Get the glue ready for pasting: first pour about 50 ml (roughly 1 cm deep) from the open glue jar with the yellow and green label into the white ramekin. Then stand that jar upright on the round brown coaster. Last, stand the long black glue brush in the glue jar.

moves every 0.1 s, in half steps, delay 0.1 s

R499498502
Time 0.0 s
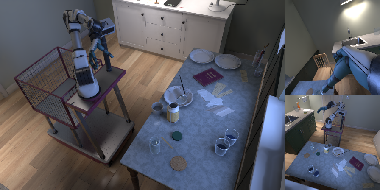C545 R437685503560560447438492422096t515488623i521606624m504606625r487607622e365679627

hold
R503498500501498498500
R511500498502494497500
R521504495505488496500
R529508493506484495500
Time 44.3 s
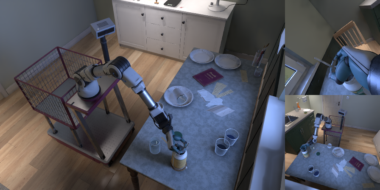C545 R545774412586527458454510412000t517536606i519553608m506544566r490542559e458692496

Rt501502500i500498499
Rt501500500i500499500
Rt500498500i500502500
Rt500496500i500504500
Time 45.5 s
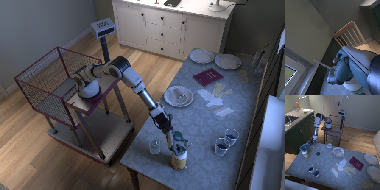C545 R545774412586527458454510412017t517524607i517570608m506544574r490540566e457692496

R460476523t497485508i498513507
R441464529i499507506
R429450536t501497501i500503502
R427440539
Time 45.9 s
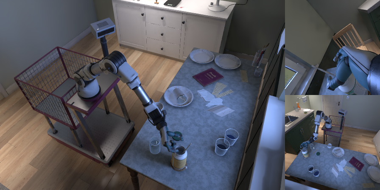C545 R535768417586527458454510412039t514510615i515584616m506544574r490540566e452684498

R429434538
R436436533
R447444527
R462460520
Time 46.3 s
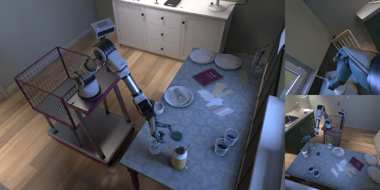C545 R520755424586527458454510412039t515509615i515584616m506544574r490540566e440669505

R478476514
R490488508
hold
hold
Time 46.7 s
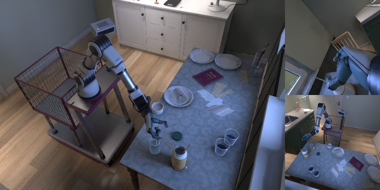C545 R516751426586527458454510412039t515509615i515584616m506544574r490540566e435664509

hold
hold
hold
hold
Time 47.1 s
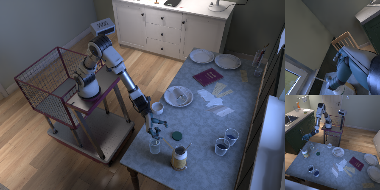C545 R516751426586527458454510412039t515509615i515584616m506544574r490540566e435664509

hold
hold
hold
hold
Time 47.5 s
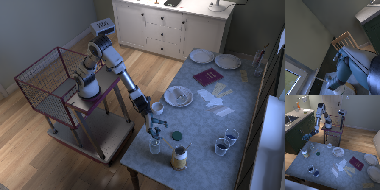C545 R516751426586527458454510412039t515509615i515584616m506544574r490540566e435664509

hold
hold
hold
hold
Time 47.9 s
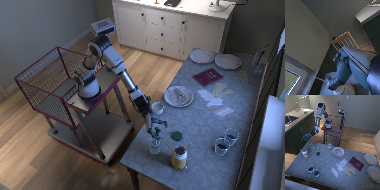C545 R516751426586527458454510412039t515509615i515584616m506544574r490540566e435664509

hold
hold
hold
hold
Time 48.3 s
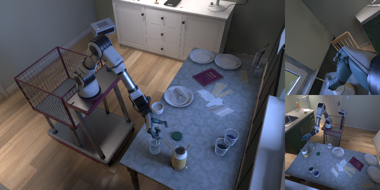C545 R516751426586527458454510412039t515509615i515584616m506544574r490540566e435664509

done
